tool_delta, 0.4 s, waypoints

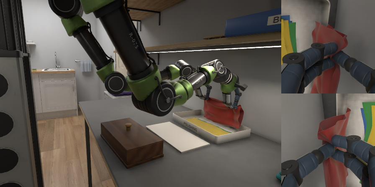R 448 212 794, 42 89 19, -81 46 -37, 0, tips 0 1 142, 12 13 143, -12 11 146. L 365 216 953, 42 89 20, 81 -46 37, 0, tips 0 15 143, 12 4 144, -12 4 144. Base. Camera 1147, 0 20 98, 100 -1 0

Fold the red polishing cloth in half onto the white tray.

R500537514505499497500t500517489i500490496m500482492 L501463515495501497501t500484492i500514493m500512493 B500500500
